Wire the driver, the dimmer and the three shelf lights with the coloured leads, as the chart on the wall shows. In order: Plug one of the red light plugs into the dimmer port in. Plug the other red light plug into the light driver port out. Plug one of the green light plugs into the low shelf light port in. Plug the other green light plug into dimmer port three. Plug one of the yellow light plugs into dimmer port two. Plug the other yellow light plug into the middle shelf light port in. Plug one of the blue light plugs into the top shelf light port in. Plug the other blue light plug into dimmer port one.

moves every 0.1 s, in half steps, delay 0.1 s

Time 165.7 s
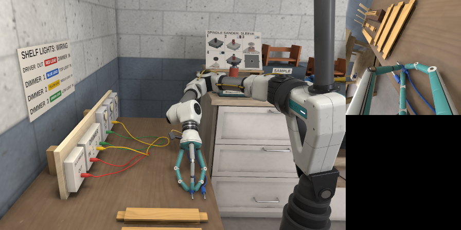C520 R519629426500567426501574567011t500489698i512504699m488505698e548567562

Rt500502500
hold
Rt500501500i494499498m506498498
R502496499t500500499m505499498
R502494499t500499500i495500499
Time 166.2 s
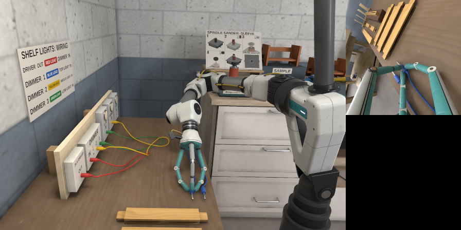C520 R519629425500567426501574567011t500490698i511504699m489505699e548567562

R503490498i496500499m504500499
R503484498t500501500i494499498m506498498
R503474498i493498498m507498498
R502464499t500502500
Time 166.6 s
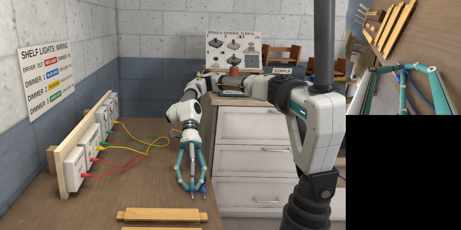C520 R519627426500567426501574567011t500489698i511504699m488505699e548566563

R500454497
R500452497e504476505
R502458496i494499498m506498498
R503468498t500499500i495499499m505499499
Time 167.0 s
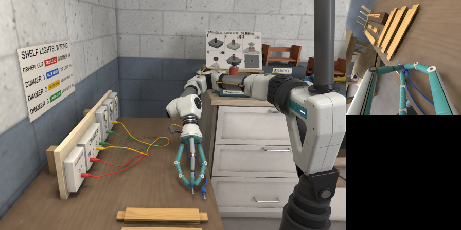C520 R519621425500567426501574567010t500490698i511504699m488505699e548563563

Ri496500499m504500499
R502490499t500498500i497500499m503500499
hold
Rt500501500i496500499m505499499
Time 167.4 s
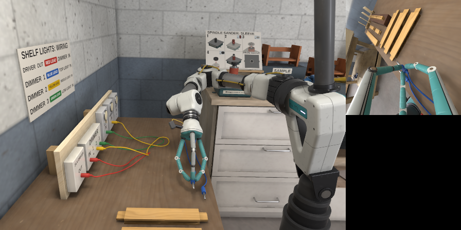C520 R519618425500567426501574567012t500488698i512505699m488505699e548562563

Rt500502499i493498498m507498498
Rt500503499m507497498
hold
hold
